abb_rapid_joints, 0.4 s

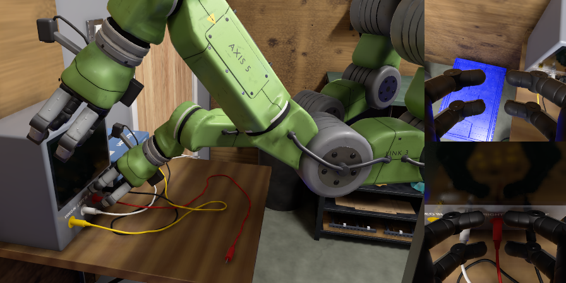R joints -40 3 57 40 -14 -72 155, 648 115 926, 78 1 -63, 1 -100 0, 17, tips 19 -17 131, 18 16 131, -18 17 130, -18 -17 130. L joints 19 -7 85 65 58 -135 133, 576 339 1131, 60 8 -80, 14 -99 1, 19, tips 18 18 131, 18 -18 131, -18 -18 131, -18 18 130. Torso joints 694. Base. Camera 287 749 1324, 18 -91 -38, -98 -20 1
T_ROB_R: MoveAbsJ [-39.9,3.4,57.3,40.4,-13.9,-72.4,154.9], vmax, fine, tool0;
T_ROB_R: g_MoveTo 17.4;
T_ROB_R: Set_thumb [18.7,-17.5,131.3];
T_ROB_R: Set_index [18.4,15.9,130.5];
T_ROB_R: Set_middle [-18.4,17.3,130.4];
T_ROB_R: Set_ring [-18.4,-17.1,130.1];
T_ROB_L: MoveAbsJ [19.3,-7.4,85.0,65.3,57.7,-134.9,133.3], vmax, fine, tool0;
T_ROB_L: g_MoveTo 19.1;
T_ROB_L: Set_thumb [18.4,17.6,130.6];
T_ROB_L: Set_index [18.4,-17.5,130.7];
T_ROB_L: Set_middle [-18.4,-18.0,130.5];
T_ROB_L: Set_ring [-18.4,18.1,130.5];
Set_torso [693.7];
Set_base [0.0,0.0,0.0];

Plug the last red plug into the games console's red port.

T_ROB_R: MoveAbsJ [-38.0,-10.5,72.0,48.5,8.8,-81.3,132.7], vmax, fine, tool0;
T_ROB_R: g_MoveTo 19.0;
T_ROB_R: Set_thumb [18.7,-17.6,130.8];
T_ROB_R: Set_index [18.4,17.0,130.9];
T_ROB_R: Set_middle [-18.4,17.2,130.5];
T_ROB_R: Set_ring [-18.4,-18.3,130.1];
T_ROB_L: MoveAbsJ [19.3,-7.2,84.9,65.2,57.7,-134.8,133.3], vmax, fine, tool0;
T_ROB_L: g_MoveTo 19.6;
T_ROB_L: Set_thumb [18.4,17.7,131.0];
T_ROB_L: Set_index [18.4,-17.8,130.8];
T_ROB_L: Set_middle [-18.4,-18.1,130.6];
T_ROB_L: Set_ring [-18.4,18.2,131.0];
Set_base [-0.2,0.0,0.0];
